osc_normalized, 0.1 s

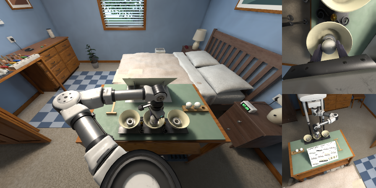R 565 -82 128, 0 0 -100, 91 42 0, 44. Base. Head 0 45. Camera 251 0 658, 71 0 -71, 0 -100 0

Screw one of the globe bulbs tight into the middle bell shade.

[0.002, 0.001, 0.005, 0.004, -0.001, -0.005, -0.07, 0.000, 0.000, 0.000, 0.000, 0.000]
